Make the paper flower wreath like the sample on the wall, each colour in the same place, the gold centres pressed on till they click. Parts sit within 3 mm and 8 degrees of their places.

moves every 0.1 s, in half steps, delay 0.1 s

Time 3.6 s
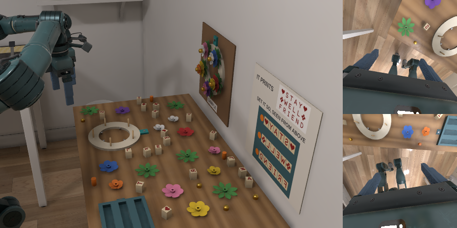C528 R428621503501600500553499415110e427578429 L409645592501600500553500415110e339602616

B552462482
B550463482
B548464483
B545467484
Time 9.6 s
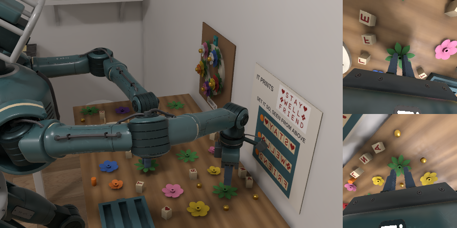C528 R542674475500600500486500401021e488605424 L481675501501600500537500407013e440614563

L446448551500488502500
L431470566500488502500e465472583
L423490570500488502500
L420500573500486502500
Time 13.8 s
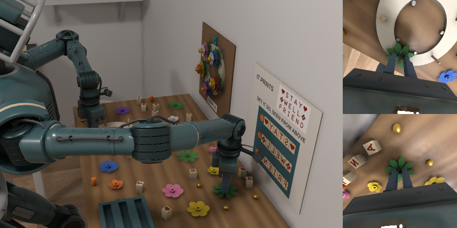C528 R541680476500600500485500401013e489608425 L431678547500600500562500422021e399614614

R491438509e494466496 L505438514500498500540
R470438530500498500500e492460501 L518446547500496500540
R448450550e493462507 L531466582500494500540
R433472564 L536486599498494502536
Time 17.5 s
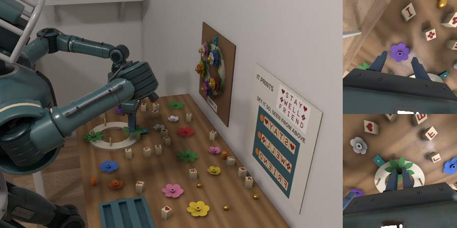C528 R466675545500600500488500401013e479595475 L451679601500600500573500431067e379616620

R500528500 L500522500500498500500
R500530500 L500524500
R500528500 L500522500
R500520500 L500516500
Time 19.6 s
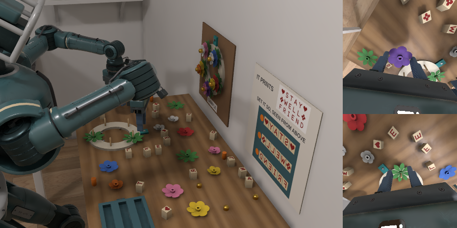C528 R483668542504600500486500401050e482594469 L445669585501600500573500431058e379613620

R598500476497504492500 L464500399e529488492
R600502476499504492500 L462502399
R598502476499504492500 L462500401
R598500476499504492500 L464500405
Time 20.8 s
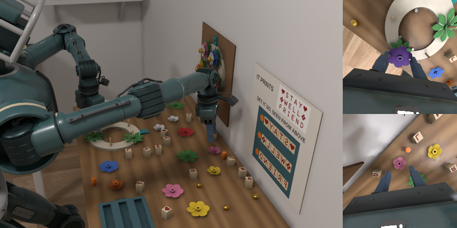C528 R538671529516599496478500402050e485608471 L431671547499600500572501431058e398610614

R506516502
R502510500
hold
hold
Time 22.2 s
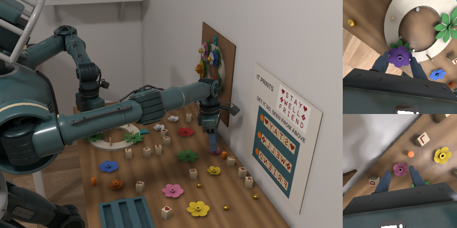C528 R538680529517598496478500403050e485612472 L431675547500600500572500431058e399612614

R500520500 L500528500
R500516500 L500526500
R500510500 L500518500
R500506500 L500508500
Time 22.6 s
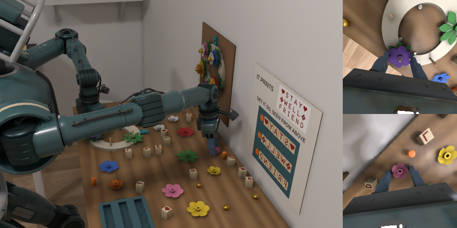C528 R538683529517598496477500403050e485614472 L431680547500600500572500431058e399615614

hold
L500502500
R500500500500500500488 L500502500500500500510
L500502500500500500508
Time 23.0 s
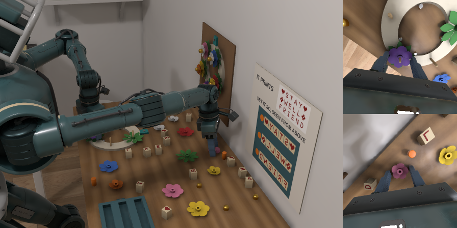C528 R538684529517598496478500403044e485614472 L431680547500600500572500431062e399615614

hold
hold
R500498500 L500498500
R500488500 L500488500
R500474500 L500476502
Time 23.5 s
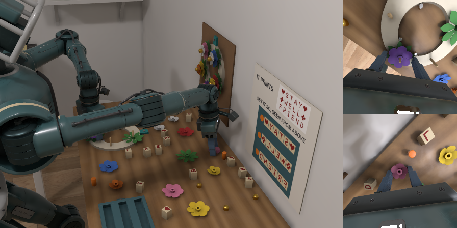C528 R538683529517598496478500403041e485614472 L431680547500600500572500431066e399615614

R494452500500496500500 L498458506e486470505
R482436503500494500500 L495446518500500500460
R450438508500492500500 L488452549500502500460
R419456513500490500500 L478472580500502502465
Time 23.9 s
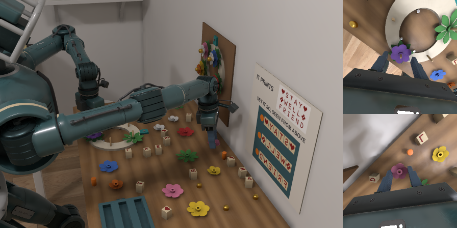C528 R535673529517598496480500402041e485605468 L430670550501600500572500431053e392609616

R399476518500488502500e498448470 L474490596
R391492519500486502500e493454483 L474498600500502500500
R389500519500486502500 L474500602
R387502519500486502500 L474500602502502500500
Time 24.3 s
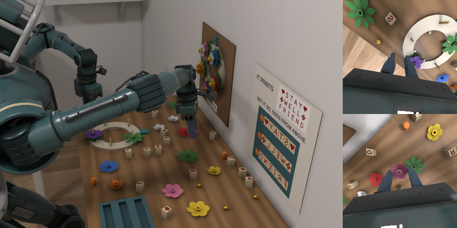C528 R511668533518598499491500400041e484595463 L424668573500600499571499430022e367613622

R387502519500484502500 L476500600502502500500
R389500519500484502500 L476502598
R391500519500484500500 L477510588500502502500
R389500519500484500500 L482518574
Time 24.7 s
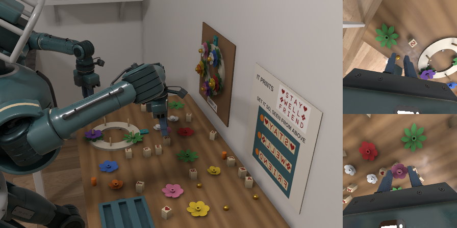C528 R487668537518598501503500400041e482590465 L419669594500600499570499429022e349617620

R389500519500484502500e477478534 L490526547502502500500
R389500519500484502500 L494528523
R389500519500486500500 L499522508
R389500519500486500500 L500514502
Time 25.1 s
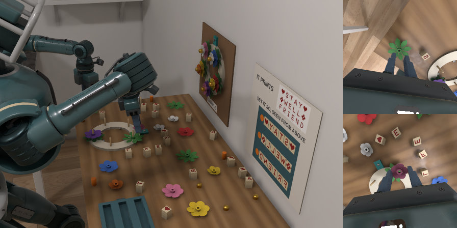C528 R463668541518598503514500401041e476586473 L417674600500600500569500428022e345618619

R391500519500486502500 L500506500
R393500519500486502500 L500502500
R401500516500488500500
R417502515500490500500e459492543
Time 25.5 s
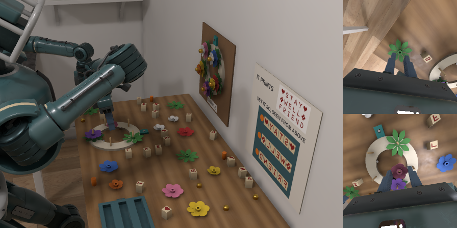C528 R440668545517598504524500403041e468585484 L417675601500600500569500428022e345618619

R439506511
R458510507500496502500
R478510504
R492510501
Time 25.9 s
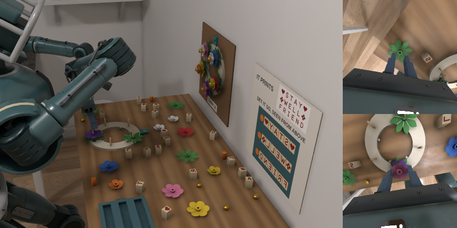C528 R430670547516599505528500404041e463585490 L417675601500600500569500428022e345618619

R500506500
R502504500
hold
hold
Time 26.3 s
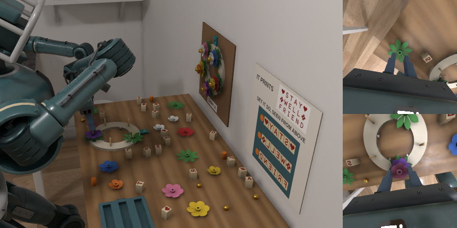C528 R430671547516599505528500404041e463585490 L417675601500600500569500428022e345618619

hold
R500502500 L500504500
R500506498 L500508500
R500508498 L500514500
R500508498 L500518500
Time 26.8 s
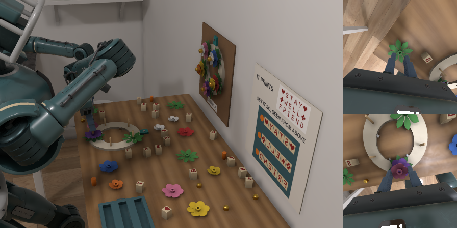C528 R430672547516599505527500404041e464586490 L417676601500600500569500428022e345618619

R498510500 L498522498
R498514500 L498522498
R500516500 L500522500
R500518500 L500520500
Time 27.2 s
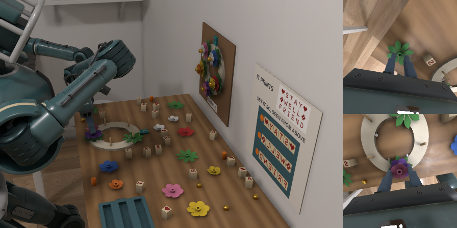C528 R430674547516599505527500404041e463587491 L417681600500600500569500428022e345619619

R500516500 L500514500
R500512500 L500510500
R500506500
hold
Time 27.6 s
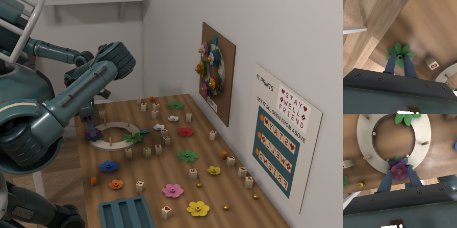C528 R430677546516599505528500404041e463588492 L417684600500600500569500428022e345620619

hold
R500502500500500500510 L500500500500498500487
R500502500500500500507
hold
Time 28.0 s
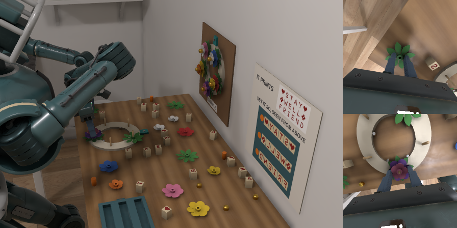C528 R430678547516599505528500404048e463588492 L417684600500600500570500429013e345620619

hold
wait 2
R500494500 L500496500
R500484500 L500486500
R503470492500502500500 L502468500500502500500
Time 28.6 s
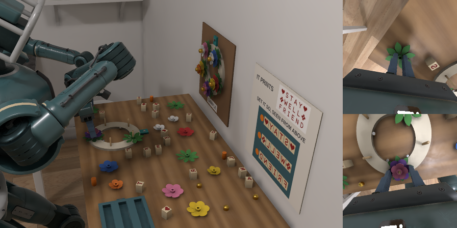C528 R430677546516599505527500404048e463587491 L417683600500600500570500429013e345619619

R510458477500508502500 L504450498
R522460452498514506519 L511440483500502500500
R536476427499522508500 L525440462500504500500e537480507
R543492412499526510500 L540456443500506500500e565476511
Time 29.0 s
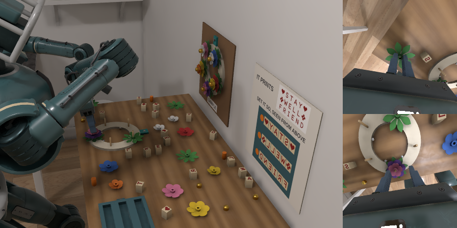C528 R433669539514599504520501402052e469582481 L419672598501600500569500428013e348617620

R545498406499530512500e547486406 L546478428500506502500e583478511
R545500406499530512500e542490400 L550494422498506502500e593482507
R545500406499528510500 L552500422498506500500e596480500
R541506412497526510500 L548502426500506498500e590484495
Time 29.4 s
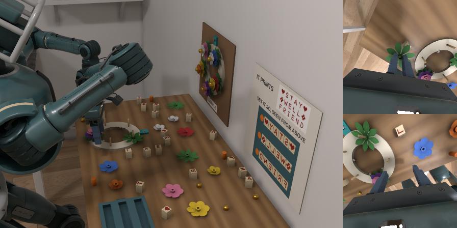C528 R444668517506600501496502400067e479581459 L430668581499600500565500424013e368612621

R536512425499522508500 L545502434500506498500
R526522446498516506500 L534504447
R516528469498510504500 L525508464
R507526485498506502500 L514510479
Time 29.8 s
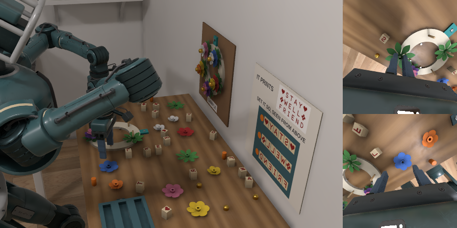C528 R450673505500600500483500401067e483584445 L438669569500600500563500422013e383611619

R502518496 L505510492
R500510500 L500508498
hold
hold
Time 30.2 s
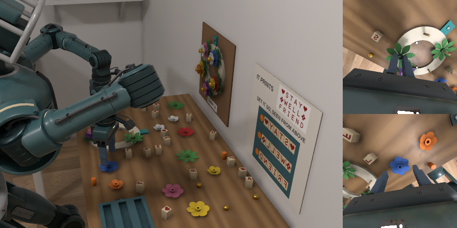C528 R451675504500600500482500402067e483585446 L439670568500600500563500422013e384611619

L500500500500502500500
hold
hold
L500504500
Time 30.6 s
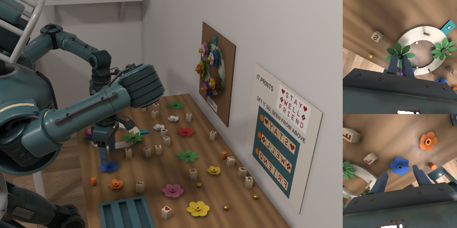C528 R451675504500600500482500402067e483585446 L439670568500600500562500422013e384611619

L500508500
R500504500 L500508500
R500508500 L500508500
R498514498 L500512500
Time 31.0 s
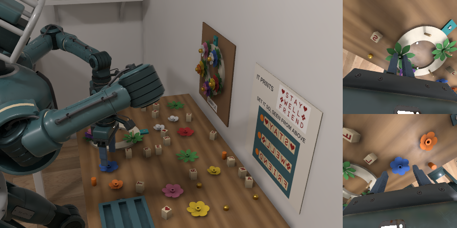C528 R451676504500600500482500402067e483586446 L439672568500600500562500422013e384612619

R498520498 L500516500
R498524500 L500522500
R498524500 L500528500
R500524500e501506514 L500530500
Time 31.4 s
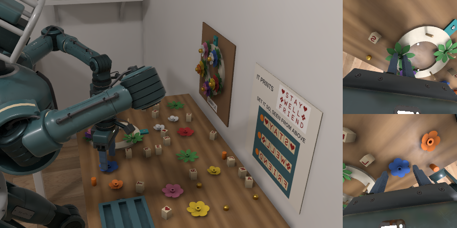C528 R450681504500600500482500402067e484588448 L439677568500600500562500422013e385614619

R500522500 L500528500
R500516500 L500520500
R500510500 L500514500
hold
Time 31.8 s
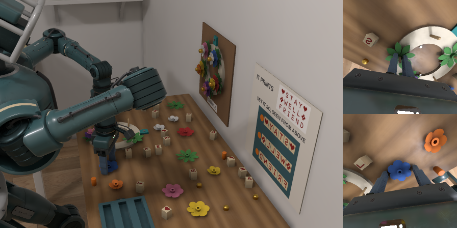C528 R450684504500600500482500402067e485589450 L439681568500600500562500422013e385616619

R500502500
R500500500500500500488 L500500500500500500510
L500500500500500500508
R500500500
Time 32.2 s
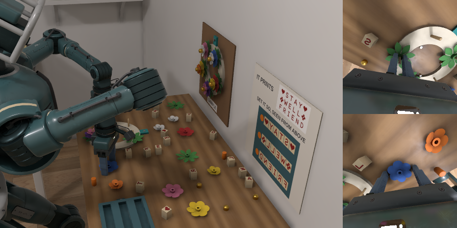C528 R450684504500600500482500402058e485589450 L439681568500600500562500422021e385616619

hold
R500498500
R500490500 L500490500
R500476500 L500476502
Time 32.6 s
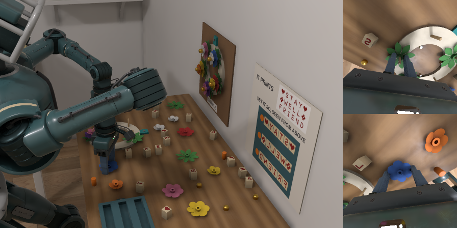C528 R450684504500600500482500402058e485589450 L439681568500600500562500422021e385616619

R502456504 L502454504
R505440514500502500500 L513438509
R515440539 L542448529504500496500
R525450566500504500500 L572468550505502494500e521484492
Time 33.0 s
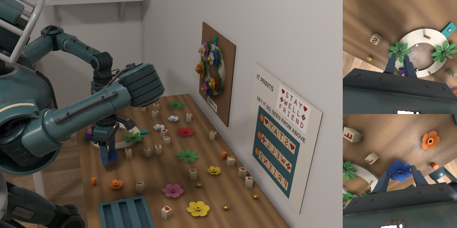C528 R452672508500600500481500402058e483584447 L443670571502600501562500422021e385612619

R533472586500504500500 L587488563504502494500e529488490
R538492593500504500500 L592496565505502494500
R538500597500504500500 L594502565505504492500
R538500595500504500500e488520571 L594502565507504491500
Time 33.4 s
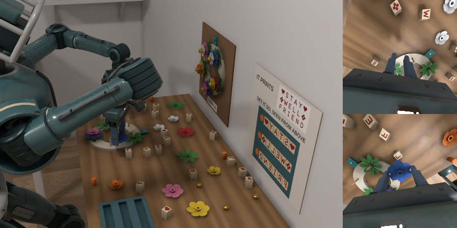C528 R459669527500600500478500402058e482587460 L462668584506600504561500421021e392611616

R533502586 L594502567507502491500
R530504574502502498500 L594502567507502491500
R522508554 L594502565507504489500e548502476
R515510537502502500500 L594502565507504489500e554498470
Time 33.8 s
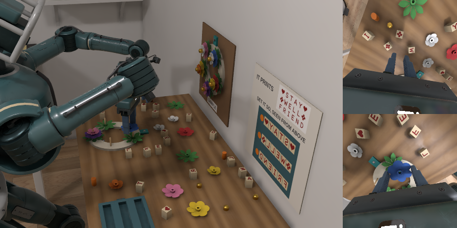C528 R465669543500600500477500403058e479591472 L482668598512599508559500419021e402612612

R510510519 L594502567507502491500
R503510508 L592502565507502491500
L583508558505502492500
R500502500 L570516549505502494500
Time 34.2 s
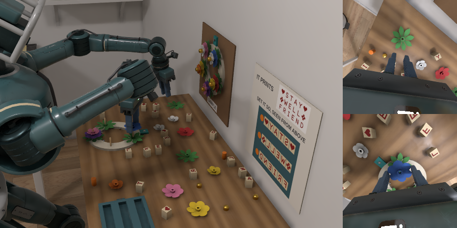C528 R466671546500600500476500403058e479593474 L502669613518598512558500418021e416614602

L547524532
L525530516504502496500
L511524507
L504516502
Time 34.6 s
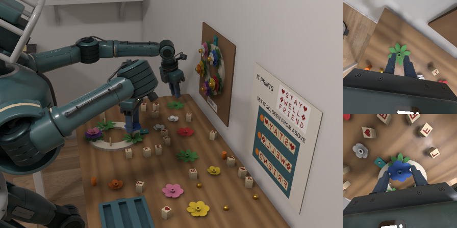C528 R466671546500600500476500403058e479593474 L507674616520597513557500418021e422618596

L502506500
hold
hold
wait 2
R500504500 L500504500
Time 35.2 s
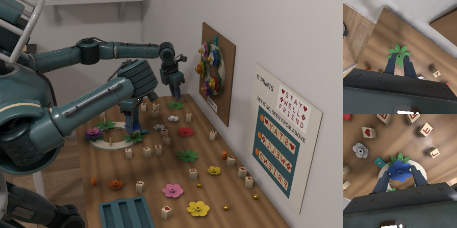C528 R466671546500600500476500403058e479593474 L507674616520597514557500418021e422619596

R498506500 L498508500
R498508498 L498514500
R500510498 L498518500
R500512500 L500522498
